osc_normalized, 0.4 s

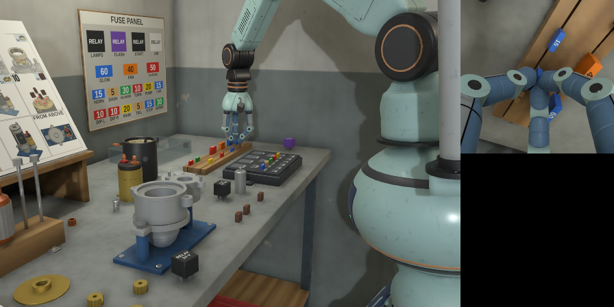R 469 -295 46, 1 -1 -100, 100 1 1, 0, tips 0 -9 145, 4 6 143, -5 6 144. Base. Camera -36 836 329, 41 -88 -26, -91 -42 0

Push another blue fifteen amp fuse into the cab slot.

[-0.409, 0.151, 0.164, 0.000, 0.000, 0.000, 0.38, 0.000, 0.000, 0.000, 0.000, 0.000, 0.000, 0.000, 0.000, 0.000, 0.000, 0.000, 0.000]
